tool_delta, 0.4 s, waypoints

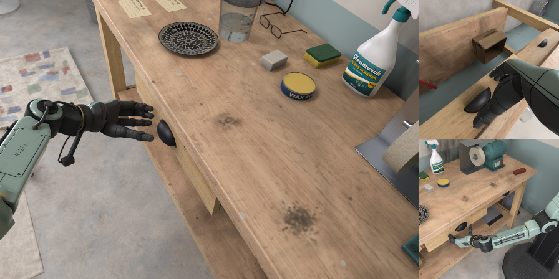R -110 621 543, 97 24 5, -16 46 87, 115, tips 19 -13 148, 27 125 149, 5 126 150, -16 128 145. Camera 671, 8 77 64, 99 -10 0

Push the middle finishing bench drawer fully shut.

R478514544502499502500t500500500i500500500m500500500r497498500
